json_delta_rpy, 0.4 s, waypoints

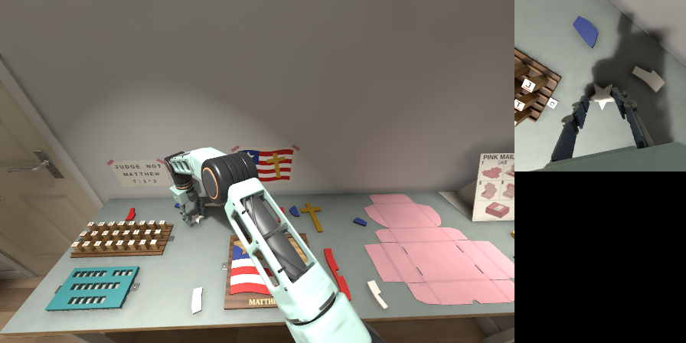R 550 409 839, 1 0 -100, 78 -62 1, 54. Base. Camera 7 135 1491, 80 0 -60, 0 -100 0

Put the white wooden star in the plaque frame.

{"arm": {"position": {"x": -40.4, "y": -70.7, "z": 37.4}, "rotation": {"roll": -0.2, "pitch": 0.2, "yaw": 22.3}, "grip": 0.32}, "base": {"forward": 0.0, "left": -0.2, "turn_left": 0.0}}
